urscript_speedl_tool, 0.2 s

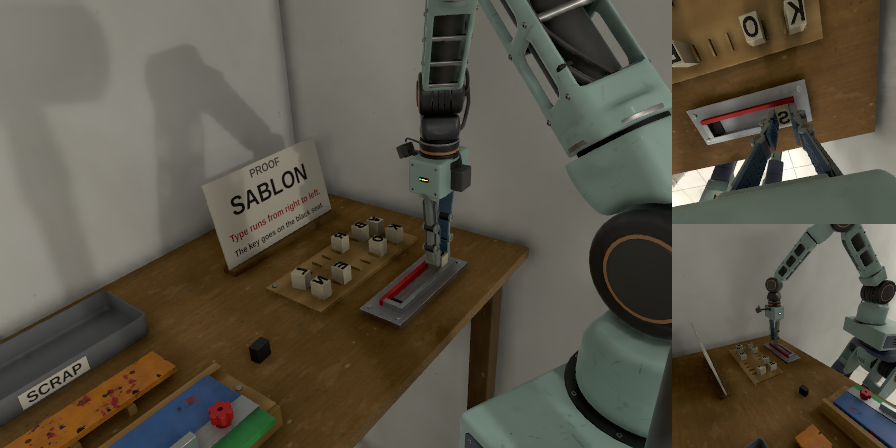R 143 511 863, 0 100 0, 63 0 78, 21. Base. Camera 1400, -3 46 89, 100 7 0

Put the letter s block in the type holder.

speedl(in_tool([0.000, 0.000, 0.002, 0.00, 0.00, 0.00]), a=5)
rq_move(189)
set_base([0.000, 0.000, 0.00])
